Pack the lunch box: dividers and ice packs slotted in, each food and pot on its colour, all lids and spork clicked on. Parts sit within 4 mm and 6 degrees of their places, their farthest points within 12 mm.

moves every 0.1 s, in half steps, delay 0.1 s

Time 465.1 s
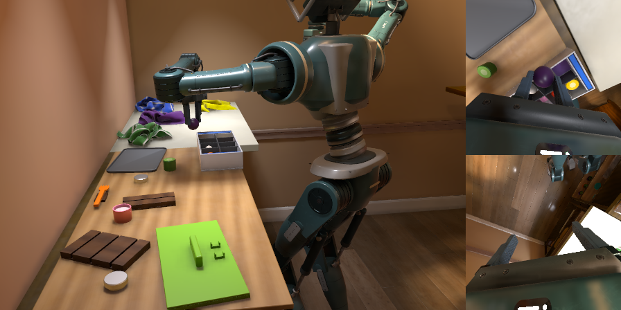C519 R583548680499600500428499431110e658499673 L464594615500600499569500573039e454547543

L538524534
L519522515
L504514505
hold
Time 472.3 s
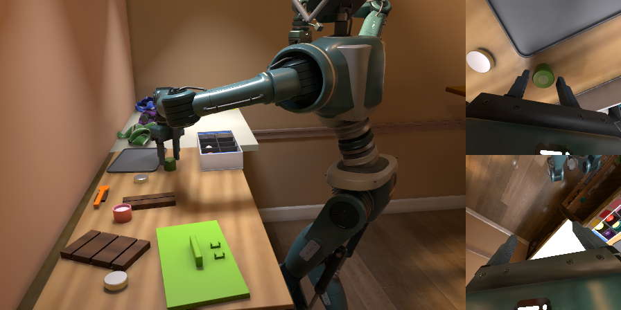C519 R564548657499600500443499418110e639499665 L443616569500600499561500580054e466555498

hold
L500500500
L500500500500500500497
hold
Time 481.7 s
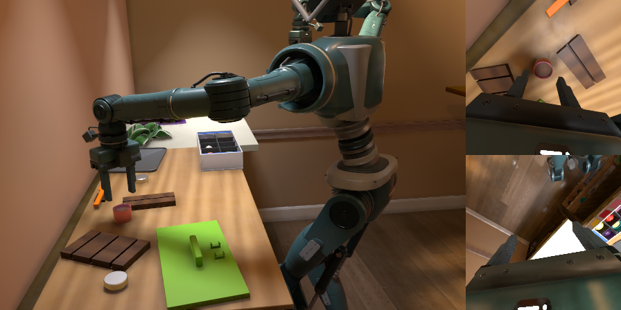C519 R564548657499600500443499418110e639499665 L427608479500600500569500573056e495541451

L500546500
L500532500
L500516500
hold
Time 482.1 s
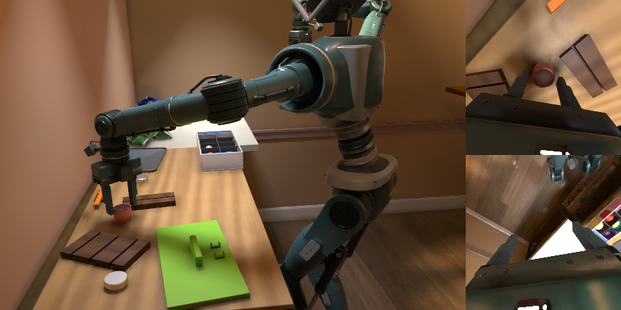C519 R564548657499600500443499418110e639499665 L427615479500600500569500573056e494542452

hold
L500500500500500500497
hold
L500500500500500500497
hold
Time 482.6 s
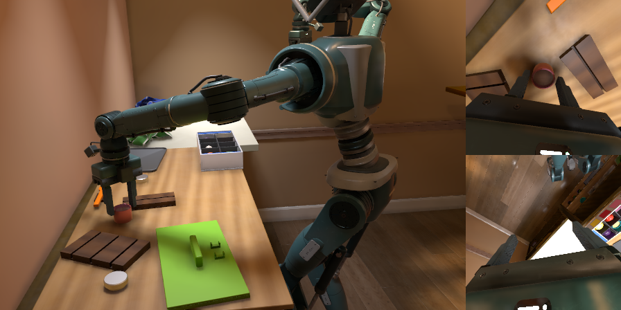C519 R564548657499600500443499418110e639499665 L427616479500600500569500573050e494542452

L500500500500500500497
hold
L500500500500500500497
hold
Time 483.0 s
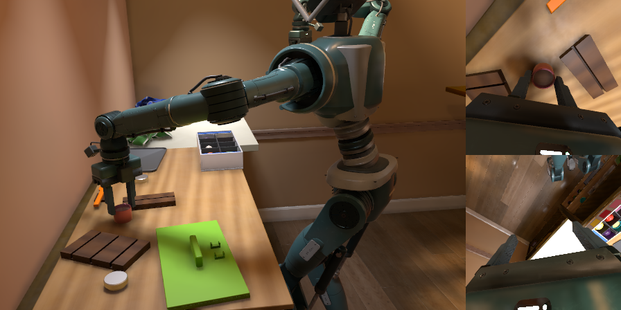C519 R564548657499600500443499418110e639499665 L427616479500600500569500573044e494542452

L500500500500500500497
hold
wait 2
L500486500
L500468500
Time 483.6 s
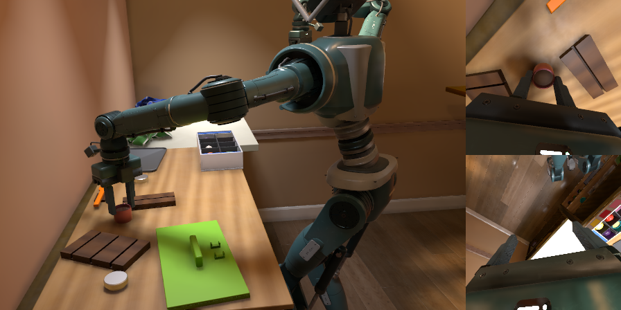C519 R564548657499600500443499418110e639499665 L427614479500600500569500573043e494542452

L500440500
L502420501
L506414510
L514424524498500499500
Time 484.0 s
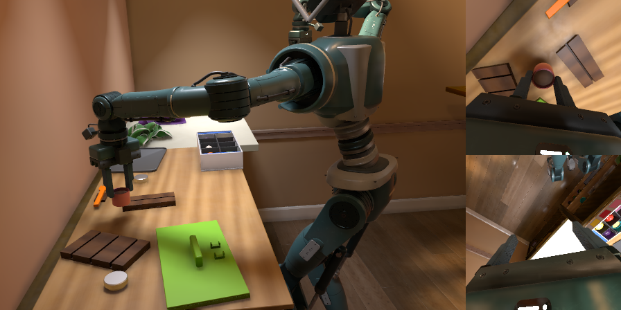C519 R564548657499600500443499418110e639499665 L428600480500600500569500573043e496540450

L528452551
L542478575
L552494590
L555500594
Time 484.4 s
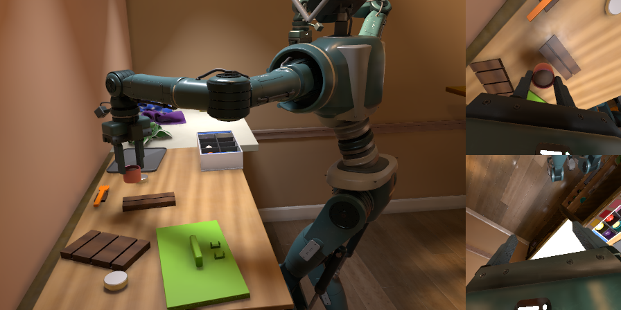C519 R564548657499600500443499418110e639499665 L436593494500600499569501573043e496540450

L555500596
L554500598
L555502596
L554502595
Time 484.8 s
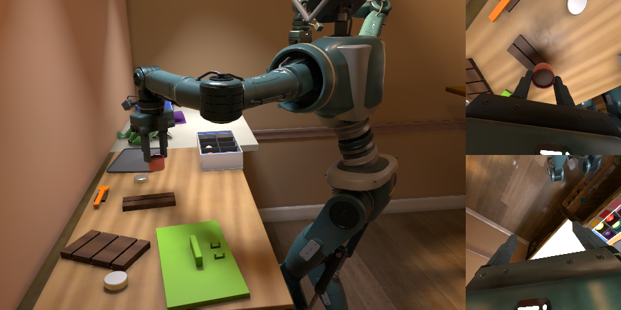C519 R564548657499600500443499418110e639499665 L449593518500600499569501573043e491542455

L554500595
L554500595e453516547
L554500595e450512555
L554500595
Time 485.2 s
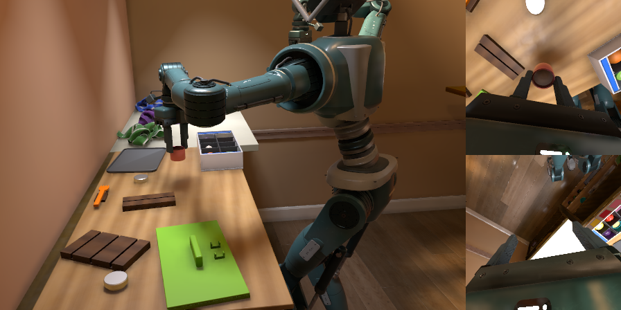C519 R564548657499600500443499418110e639499665 L461593538500600499569501573043e481546465

L554500595
L554500595
L553500597502500501500
L554500595
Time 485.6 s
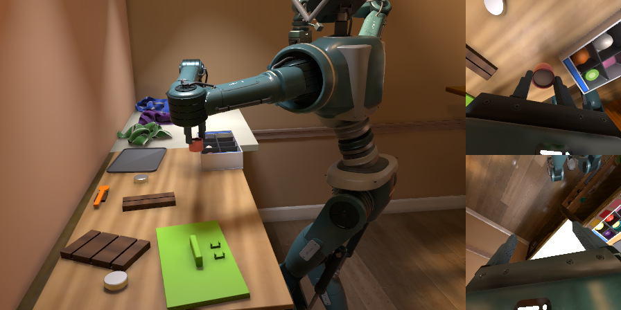C519 R564548657499600500443499418110e639499665 L472593559500600499569501573043e470550483

L554500595
L554500595
L554500595e480502611
L554502595
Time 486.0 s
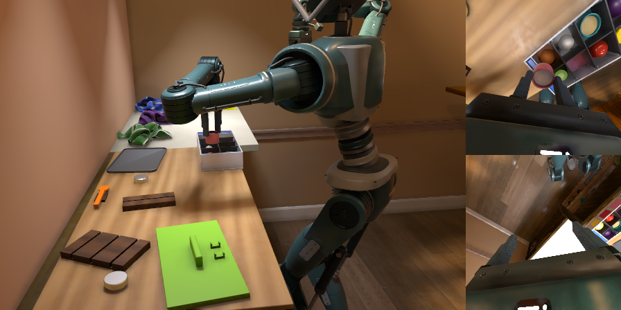C519 R564548657499600500443499418110e639499665 L483593577500600499569501573043e465552506

L551508589e496496599
L543516578e501486583
L527522550
L512524523
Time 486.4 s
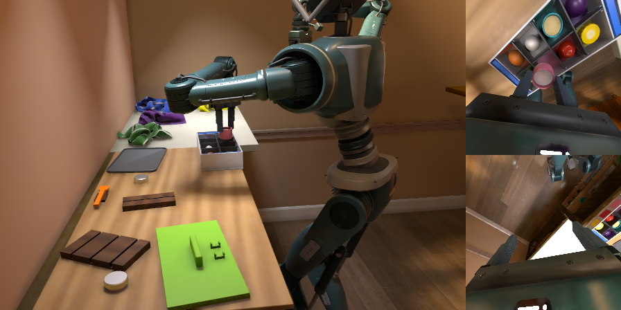C519 R564548657499600500443499418110e639500665 L492596593499600499569501573043e465551524

L503516506
hold
hold
hold
L500512500
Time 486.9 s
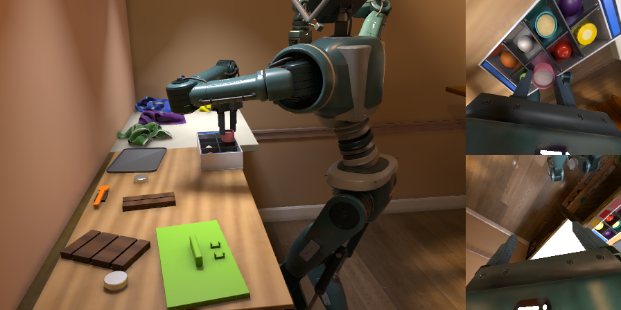C519 R564548657499600500443499418110e639500665 L492599593500600499569501573043e465552525

L500526500
L501540498
L501548498
L500550500
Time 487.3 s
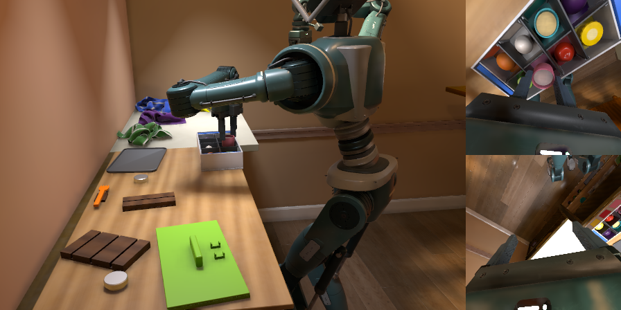C519 R564548657499600500443499418110e639500665 L492606593500600499569501573043e465556524

L500546500
L500534500
L500524500
hold
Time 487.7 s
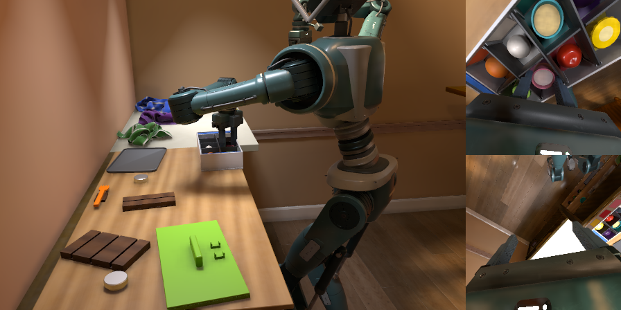C519 R564548657499600500443499418110e639500665 L492614593499600499569501573043e466560523

hold
hold
hold
L500500500501500498503
hold
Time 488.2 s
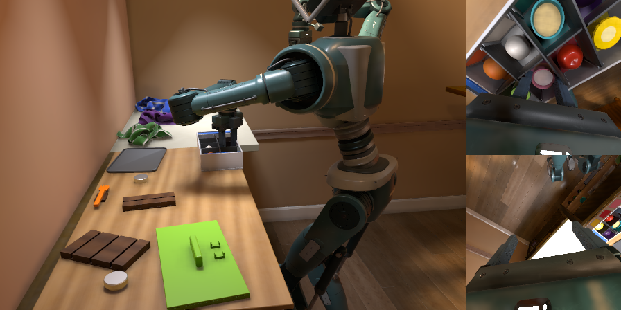C519 R564548657499600500443499418110e639500665 L492614593500600499569500573046e466560523

L500498500500500500500
L500488500
L500474500
L499448497
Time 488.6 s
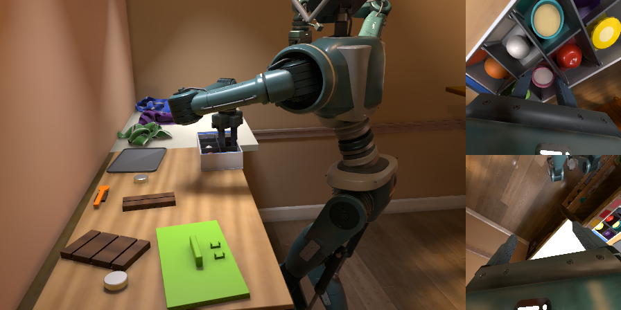C519 R564548657499600500443499418110e639500665 L492612593500600499569500573046e466559523

L497430494
L493434473
L487452451500500500510
L479474424
